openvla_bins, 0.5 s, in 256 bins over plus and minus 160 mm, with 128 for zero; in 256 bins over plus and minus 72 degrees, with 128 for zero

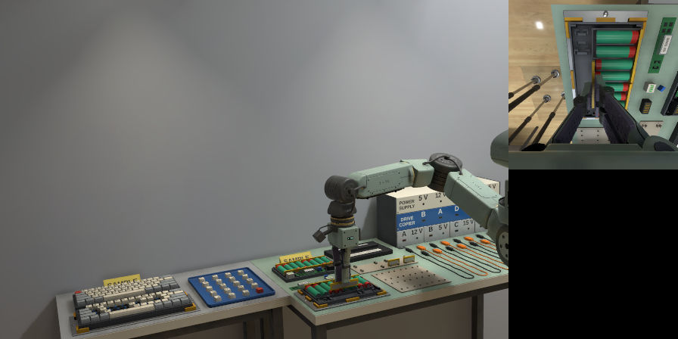R 246 293 1635, 6 98 18, -35 -15 93, 3. Camera 1453, -6 -98 -18

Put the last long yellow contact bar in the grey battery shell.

128 133 130 128 128 128 0
